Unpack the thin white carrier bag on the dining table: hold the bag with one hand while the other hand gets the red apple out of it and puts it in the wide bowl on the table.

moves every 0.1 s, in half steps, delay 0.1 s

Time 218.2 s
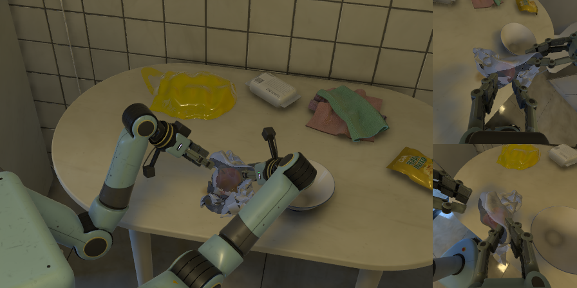C543 R525762508461567563590513542002e493747419 L497756514565573521553477418030e428781472

hold
hold
L516478521519524505500
L535458542537548509500
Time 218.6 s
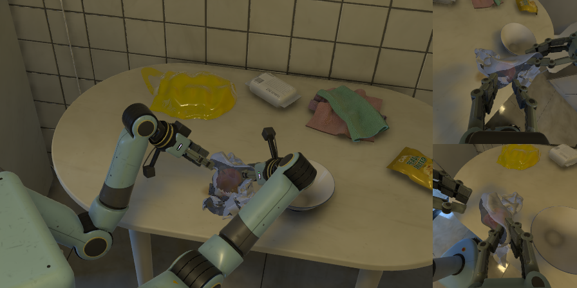C543 R525762508461567563590513542002e493747419 L497756514565573521553477418030e428781472

L541442557545560511500
L534438561545562511500
L527430565544560510500
L518426568543558508500
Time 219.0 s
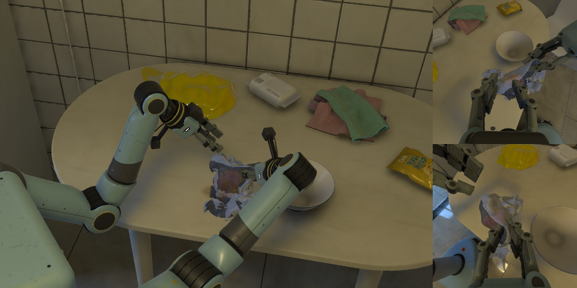C543 R525762508461567563590513542002e493747419 L504746524566573517519506402030e431772489

L509420569542556506500
L503420567540554505500
L499434560534552504500
L498460549528554505500
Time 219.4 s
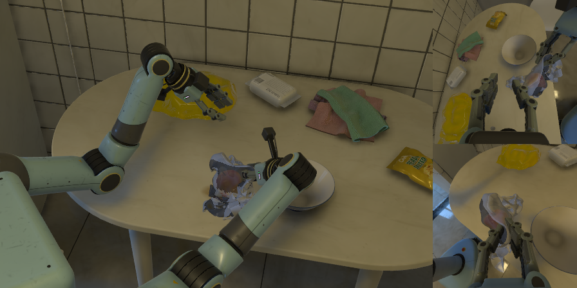C543 R525762508461567563590513542002e493747419 L507731538567573512479534408030e432756506

L503514526518562508500
L510562506509572511500
L511590491502578508500
L505590488497578499500
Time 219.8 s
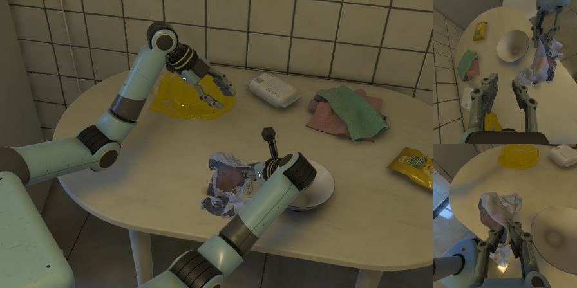C543 R525762508461567563590513542002e493747419 L508732545564577493441543432030e429748515

L496586484494576490500
L489580485489574481500
L484572484485570469500
L481564486484564459500
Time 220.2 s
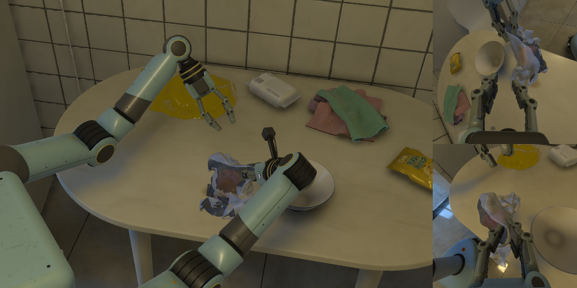C543 R525762508461567563590513542002e493747419 L508750542554573457416545471030e427746518

L475556489482554448500
L473548492480544440500
L469540499481532433500
L471532505483520434500
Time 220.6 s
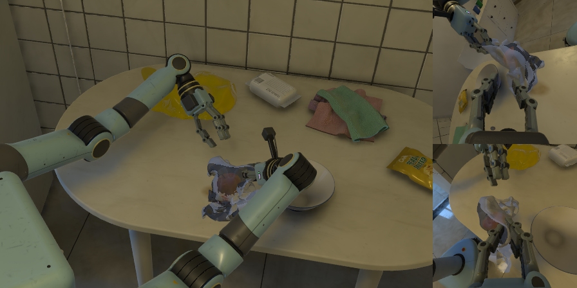C543 R525762508461567563590513542002e493747419 L504762540551546427430571496030e423746521

L480518505489510456500
L493506499
hold
hold
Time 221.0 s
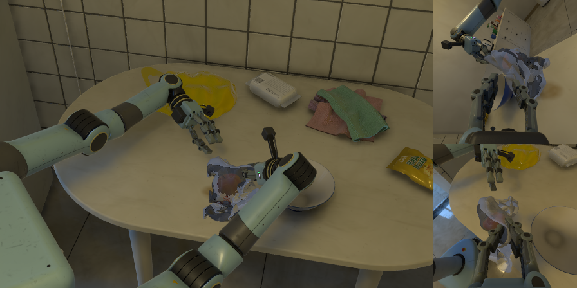C543 R525762508461567563590513542002e493747419 L500767541554522419456590495030e422743523

hold
hold
hold
hold
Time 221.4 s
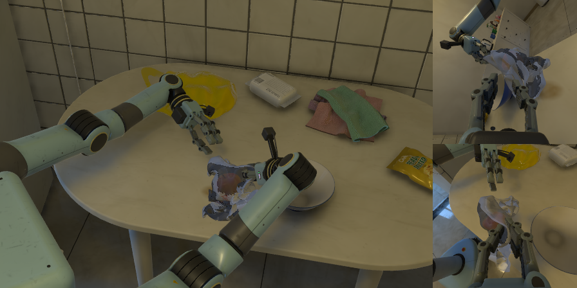C543 R525762508461567563590513542002e493747419 L500767540554523419455589495030e422743523

hold
L513480490499496523506
L527460478501492547512
L533446473503486558500
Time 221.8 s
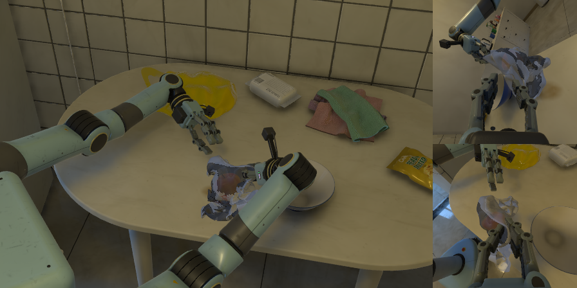C543 R525762509461567563590513542002e493747419 L501766540554526420450587494030e422744523

L531444473503478558511
L526442476503470554500
L525444475502464549507
L519462469500458548500
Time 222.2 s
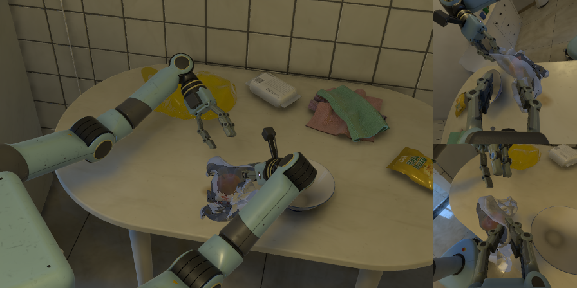C543 R525762508461567563590513542002e493747419 L507755535550549428421560486048e425746519

L514486464494454547508
L507506464490452544500
L505510463490450540507
L502510462488446536500
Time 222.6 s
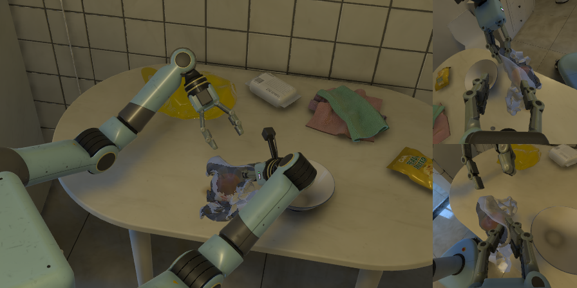C543 R525762508461567563590513542002e493747419 L510751528552564443415531458062e428752514

L499506462486444533507
L497504465483442528500
L496502468485444522500
L505514472489462513500
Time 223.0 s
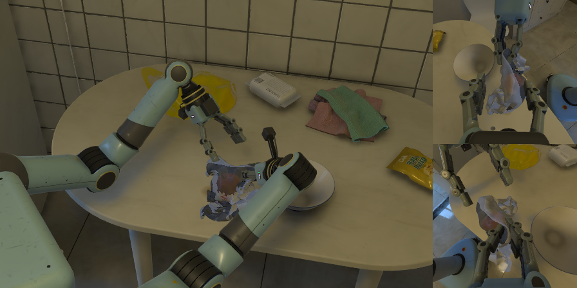C543 R525762508461567563590513542002e493747419 L510753521555573459434508425074e428761506

L520526478494484506500
L527536483
L527536483500500500497
L524536482500498500500
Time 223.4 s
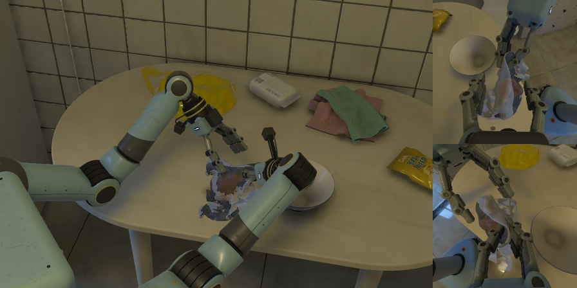C543 R525762508461567563590513542002e493747419 L514758516557574465448500414074e430765500

L526534481500498500497
L527536483500498500500
L525534484502498499500
L515520489
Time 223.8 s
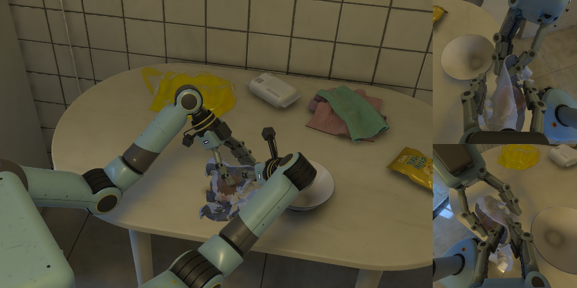C543 R525762508461567563590513542002e493747419 L519765513558574465449499414070e431767495

L504506495500498500500
hold
hold
hold
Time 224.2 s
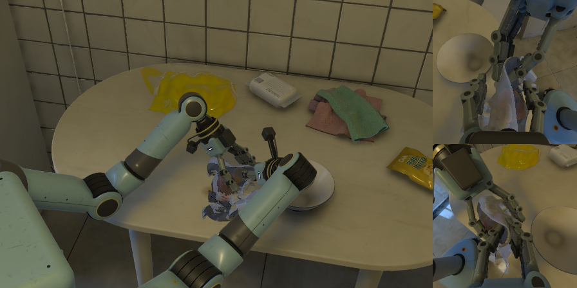C543 R525762508461567563590513542002e493747419 L521768511558574466450500413070e432768493

hold
hold
hold
hold
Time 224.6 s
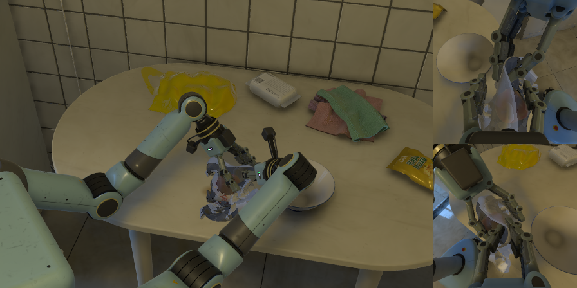C543 R525762508461567563590513542002e493747419 L521768511558574466450500413070e432768493

hold
hold
hold
hold
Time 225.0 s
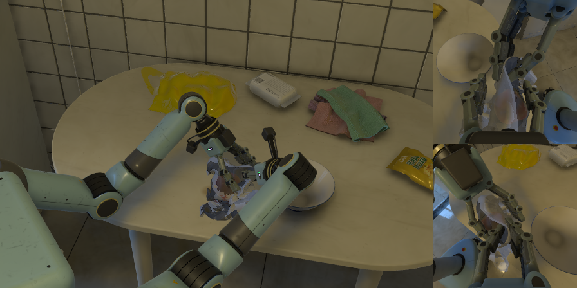C543 R525762508461567563590513542002e493747419 L521768512558574466450500413070e432768493

hold
hold
hold
hold
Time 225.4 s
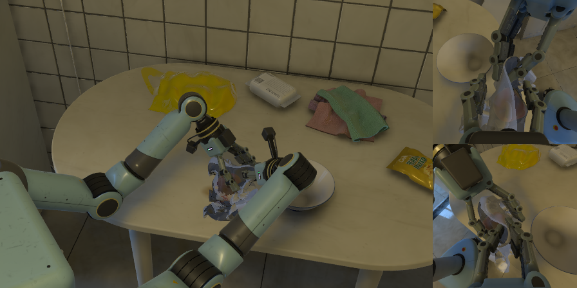C543 R525762508461567563590513542002e493747419 L521768512558574466450500413070e432768493

hold
hold
hold
hold
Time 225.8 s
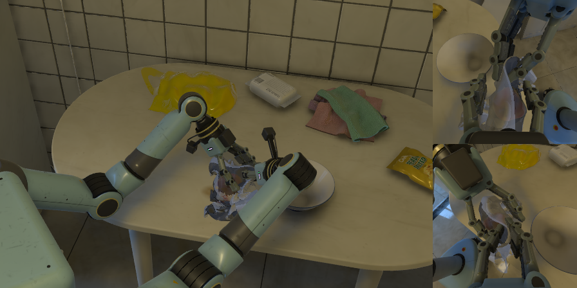C543 R525762508461567563590513542002e493747419 L521768512558574466450500413070e432768493

hold
hold
hold
hold
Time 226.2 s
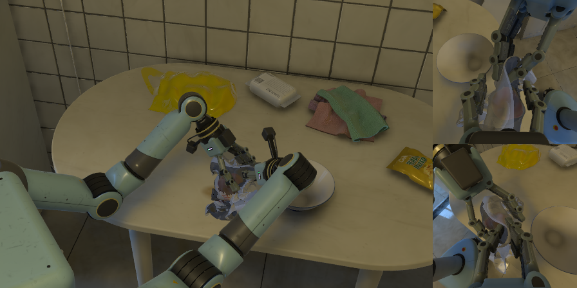C543 R525762508461567563590513542002e493747419 L521768512558574466450500413070e432768493

hold
hold
hold
hold
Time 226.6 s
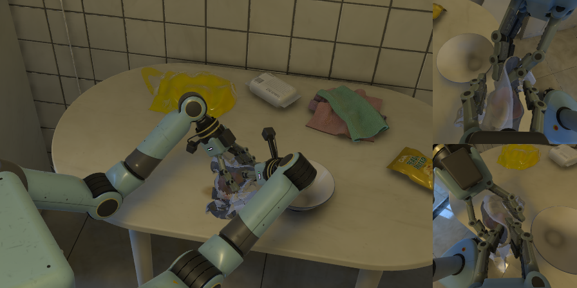C543 R525762508461567563590513542002e493747419 L521768512558574466450500413070e432768493

hold
hold
hold
hold
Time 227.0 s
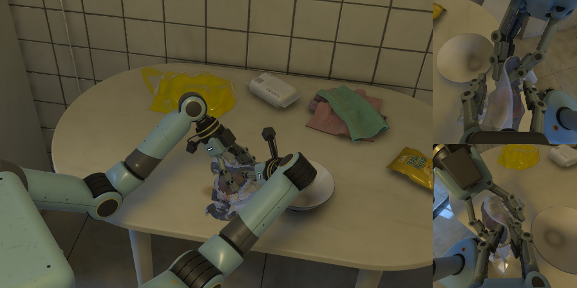C543 R525762508461567563590513542002e493747419 L521768512558574466450500413070e432768493

hold
hold
hold
hold
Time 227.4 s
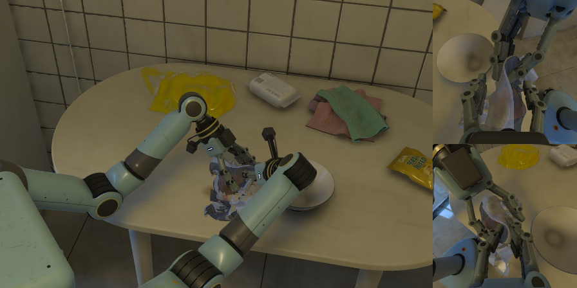C543 R525762508461567563590513542002e493747419 L521768512558574466450500413070e432768493

hold
hold
hold
hold
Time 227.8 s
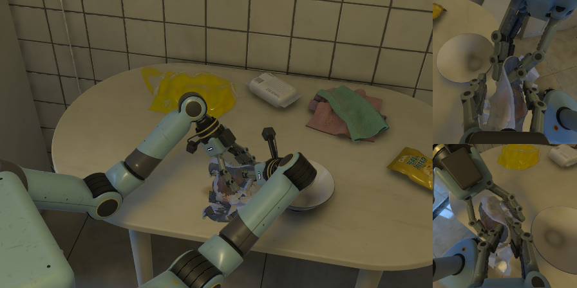C543 R525762508461567563590513542002e493747419 L521768512558574466450500413070e432768493

hold
hold
hold
hold
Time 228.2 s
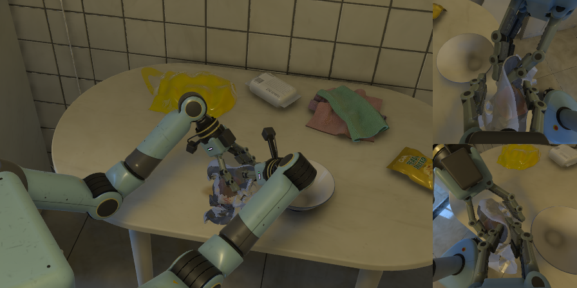C543 R525762508461567563590513542002e493747419 L521768512558574466450500413070e432768493

hold
hold
hold
hold
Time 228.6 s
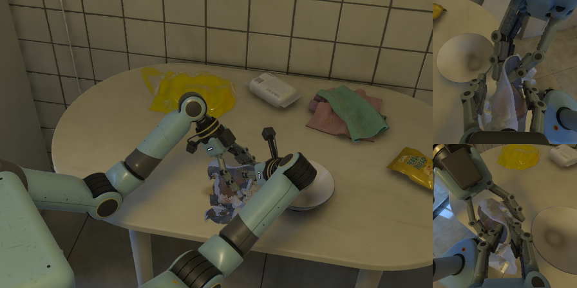C543 R525762508461567563590513542002e493747419 L521768512558574466450500413070e432768493

hold
hold
hold
hold
